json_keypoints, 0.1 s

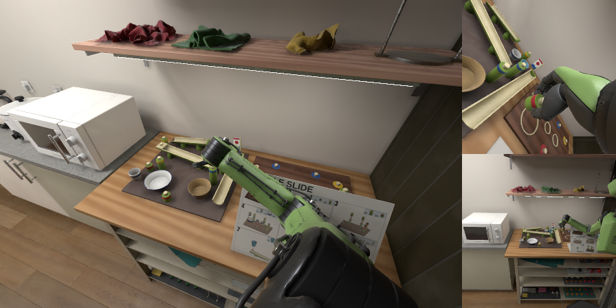R 455 -487 185, -20 -29 -94, 63 -77 10, 28, tips 15 25 124, 24 68 125, 6 68 125, -10 42 56. Base. Head -49 39. Camera 106 -65 702, 51 -58 -63, -75 -66 0
{"arm": {"points": [479.3, -453.0, 297.2, 440.3, -468.8, 182.3, 470.6, -505.7, 187.1], "thumb": [14.9, 24.5, 124.3], "index": [24.0, 67.5, 125.4], "middle": [6.2, 67.6, 125.4], "ring": [-9.9, 42.4, 55.6]}, "base": [0.0, 0.0, 0.000], "head": [-0.855, 0.684]}

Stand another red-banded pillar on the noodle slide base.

{"arm": {"points": [468.9, -489.8, 312.7, 442.1, -516.4, 197.6, 459.8, -543.8, 204.6], "thumb": [16.8, 45.0, 118.3], "index": [22.5, 58.1, 122.3], "middle": [5.5, 57.1, 121.4], "ring": [-9.8, 42.5, 55.5]}}
